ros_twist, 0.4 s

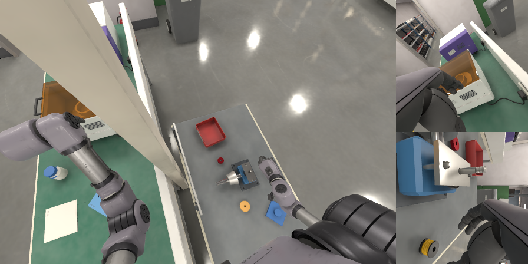R 177 -462 86, 9 -72 -69, 97 21 -9, 58, tips 15 10 124, 24 83 125, 5 84 125, -11 40 65, -27 38 59. L 607 214 428, 0 0 -100, -100 0 0, 96, tips 15 12 123, 26 -105 124, 5 -106 125, -16 -106 122, -40 -102 103. Base. Head -30 66. Camera 211 -30 945, 35 -20 -91, -50 -87 0

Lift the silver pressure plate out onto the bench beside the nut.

right_twist: {linear: {x: 0.045, y: 0.090, z: 0.088}, angular: {x: 0.35, y: 0.26, z: 0.54}}
right_gripper: {position: 0.058}
right_thumb: {thumb_x: 0.000, thumb_y: 0.000, thumb_z: 0.000}
right_index: {index_x: 0.000, index_y: 0.000, index_z: 0.000}
right_middle: {middle_x: 0.000, middle_y: 0.000, middle_z: 0.000}
right_ring: {ring_x: 0.000, ring_y: 0.000, ring_z: 0.000}
right_little: {little_x: 0.000, little_y: 0.000, little_z: 0.000}
left_twist: {linear: {x: 0.000, y: 0.000, z: 0.000}, angular: {x: 0.00, y: 0.00, z: 0.00}}
left_gripper: {position: 0.096}
left_thumb: {thumb_x: 0.000, thumb_y: 0.000, thumb_z: 0.000}
left_index: {index_x: 0.000, index_y: 0.000, index_z: 0.000}
left_middle: {middle_x: 0.000, middle_y: 0.000, middle_z: 0.000}
left_ring: {ring_x: 0.000, ring_y: 0.000, ring_z: 0.000}
left_little: {little_x: 0.000, little_y: 0.000, little_z: 0.000}
cmd_vel: {linear: {x: 0.000, y: 0.000}, angular: {z: 0.000}}
head: {pan: 0.00, tilt: 0.00}
